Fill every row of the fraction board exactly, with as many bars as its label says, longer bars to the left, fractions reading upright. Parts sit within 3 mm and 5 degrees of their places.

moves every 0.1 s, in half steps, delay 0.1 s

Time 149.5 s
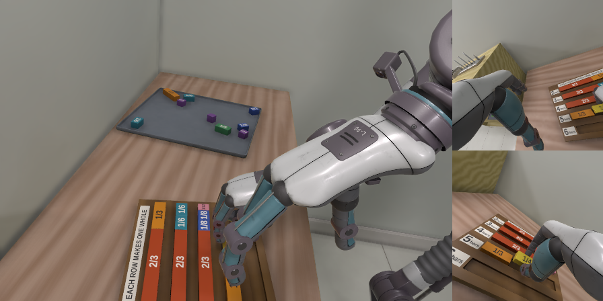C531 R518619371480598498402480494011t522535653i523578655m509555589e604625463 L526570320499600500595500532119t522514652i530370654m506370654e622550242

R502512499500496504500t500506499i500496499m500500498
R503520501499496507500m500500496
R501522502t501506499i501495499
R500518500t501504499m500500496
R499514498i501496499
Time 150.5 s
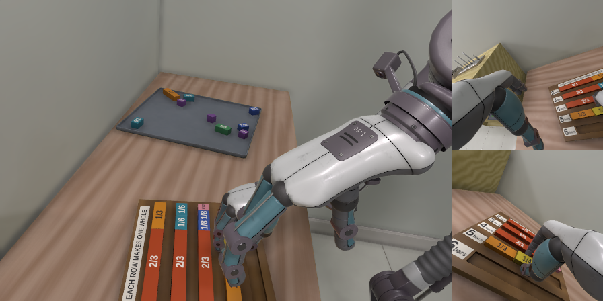C531 R518625370477597497403477492010t521537653i523579655m509555586e607627466 L526570320499600500595500532119t522514652i530370654m506370654e622550242

R496504497502500486500t500502499
R490506498503500479500t500501500i500498500e469486484
R489504497502500477500t500500501i500499500e450476494
R491504500502500481500t500499500i500499500e449474506
R496504500501500488500i500501500e470484507
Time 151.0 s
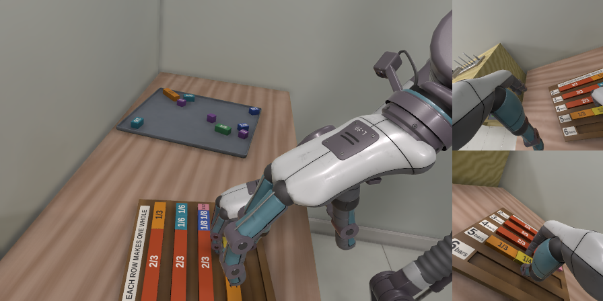C531 R518625370491600499401491491010t521536653i523579655m509555586e599623464 L527570320499600500595501532119t522514652i530370654m506370654e622551242

Rt501499500
Rt500498500i500502500
Rt500496500i499504499
Rt500495500
R500500500t501495500i500502500
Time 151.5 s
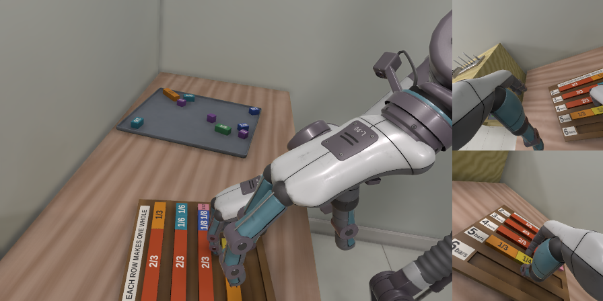C531 R517626370495600499401495491014t521534653i523582655m509555586e598622464 L527570320499600500595500532119t522514652i530370654m506370654e622550242

R500490500t501496500
R498476501
R492458511t500500501m500500502
R484448526500502500500i499502500m500499504
R473452548500504500500t499500500m500499504
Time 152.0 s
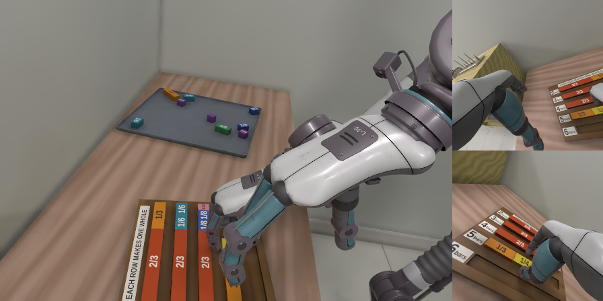C531 R517620371494600499401494491019t522530653i523584655m509555587e595621464 L526570320499600500595500532119t522514652i530370654m506370654e622550242

R463468568500506500500m500500503
R452486587500506500500m500500503e489484557
R444496598500508500500
R439498605500508500500
R442500606500508500500
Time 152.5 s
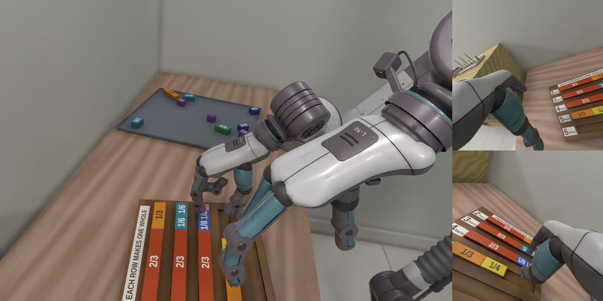C531 R506615390494600499400494497019t521530653i522586655m509554592e593617476 L526570320499600500595500532119t522514652i530370654m506370654e622550242

R442500606500508500500e499480564
R444502605502508499500
R439500605502508499500
R441500604500508500500
R441498604500508500500
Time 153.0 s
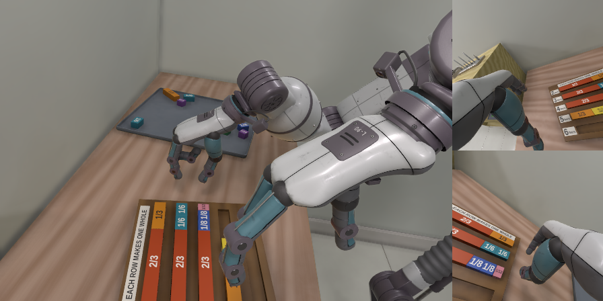C531 R491615417495600500400495503019t521530653i522586655m509554592e592612491 L526570320499600500595501532119t522514652i530370654m506370654e622550242

R442500606500508500500
R440498607500508500500e496472549
R442500606500508500500e494472546
R441498604500508500500e492472542
R441500604500508500500
